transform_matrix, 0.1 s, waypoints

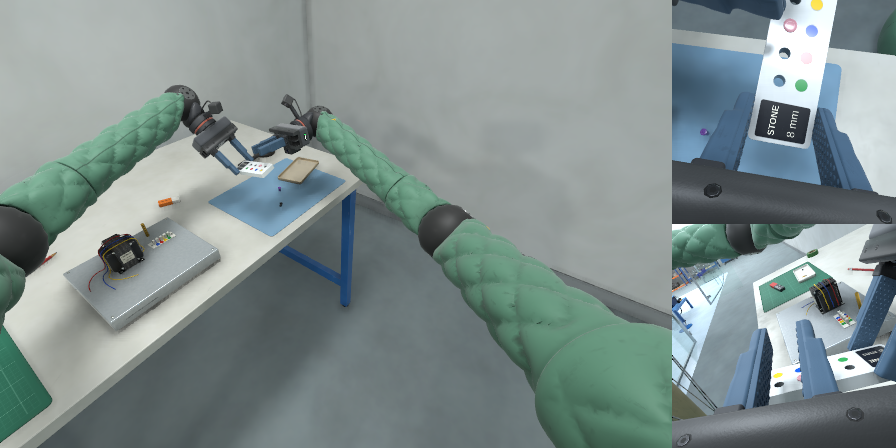R 929 1 211, -54 84 -6, 83 52 -20, 20. L 968 55 155, -40 -60 -69, -66 71 -24, 44. Camera 152 -18 582, 76 -17 -63, -22 -97 0
right matrix: 0.131 0.830 -0.542 0.929 0.159 0.522 0.838 0.001 0.979 -0.196 -0.063 0.211; gripper: 0.020
left matrix: -0.636 -0.661 -0.399 0.968 -0.364 0.713 -0.599 0.055 0.680 -0.236 -0.694 0.155; gripper: 0.044

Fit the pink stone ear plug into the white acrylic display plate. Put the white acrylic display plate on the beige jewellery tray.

right matrix: 0.136 0.829 -0.543 0.922 0.157 0.523 0.838 -0.045 0.978 -0.199 -0.059 0.226
left matrix: -0.554 -0.768 -0.321 0.980 -0.470 0.607 -0.641 0.042 0.687 -0.205 -0.697 0.148; gripper: 0.032
